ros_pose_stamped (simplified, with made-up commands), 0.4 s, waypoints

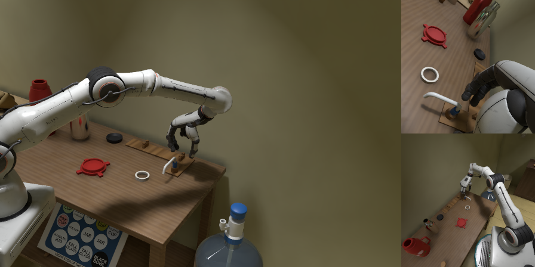R 523 -480 131, 4 -3 -100, 50 87 -1, 62, tips 21 24 176, 34 108 178, 9 108 178, -14 57 93, -31 56 85. Base. Camera -750 -604 877, 89 4 -46, 10 -99 10
pose: {position: {x: 0.5227, y: -0.4798, z: 0.1310}, orientation: {x: 0.259, y: 0.966, z: -0.010, w: 0.024}}
gripper: {position: 0.0624}
thumb: {thumb_x: 0.0215, thumb_y: 0.0242, thumb_z: 0.1763}
index: {index_x: 0.0341, index_y: 0.1077, index_z: 0.1781}
middle: {middle_x: 0.0088, middle_y: 0.1081, middle_z: 0.1779}
ring: {ring_x: -0.0139, ring_y: 0.0573, ring_z: 0.0935}
little: {little_x: -0.0306, little_y: 0.0559, little_z: 0.0845}
base: {forward: 0.0000, left: 0.0000, turn_left: 0.000}

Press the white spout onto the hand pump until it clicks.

pose: {position: {x: 0.5595, y: -0.4493, z: 0.1186}, orientation: {x: 0.170, y: 0.985, z: -0.004, w: 0.029}}
thumb: {thumb_x: 0.0216, thumb_y: 0.0243, thumb_z: 0.1763}
index: {index_x: 0.0341, index_y: 0.1076, index_z: 0.1780}
middle: {middle_x: 0.0088, middle_y: 0.1088, middle_z: 0.1779}
ring: {ring_x: -0.0139, ring_y: 0.0572, ring_z: 0.0934}
little: {little_x: -0.0297, little_y: 0.0559, little_z: 0.0840}
base: {forward: 0.0001, left: -0.0001, turn_left: 0.000}
